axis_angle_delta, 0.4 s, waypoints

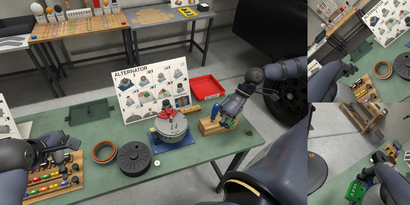R 323 -219 161, 1 1 -100, -6 100 1, 35, tips 15 21 124, 24 70 125, 6 70 125, -10 42 56, -22 42 51. L 460 400 323, 0 0 -100, -94 34 0, 96, tips 15 12 123, 21 -106 124, 4 -106 125, -13 -107 122, -28 -104 102. Base. Camera 91 310 804, 59 -37 -71, -56 -82 -4

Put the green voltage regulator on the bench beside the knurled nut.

right position: -4.1 -7.0 -4.2; rotation: -0.03 0.05 1.00 7.3; gripper: 2.0; thumb: 0.2 2.1 -0.5; index: -0.1 -1.2 -0.3; middle: 0.0 -0.9 -0.3; ring: 0.0 0.0 0.0; little: 0.1 -0.1 0.1
left position: 0.0 0.1 0.0
base: 0.0 0.0 0.0
